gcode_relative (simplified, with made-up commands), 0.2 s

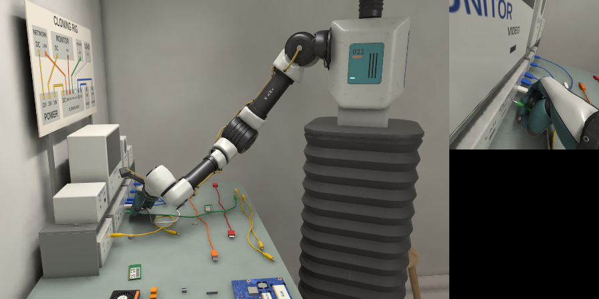R 242 -684 13, 13 -45 -88, -85 -51 14, 0, tips 18 35 107, 19 53 109, 6 45 62, -10 43 55, -22 42 51. Base. Camera 1146 42 470, -90 -39 -21, -40 92 0

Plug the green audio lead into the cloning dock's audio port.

G91 G1 X-0.8 Y-0.5 Z2.5 A-0.8 B-0.7 C0.4 S0.0
M100 (thumb) -0.3 -3.9 1.8
M100 (index) -0.3 1.2 1.3
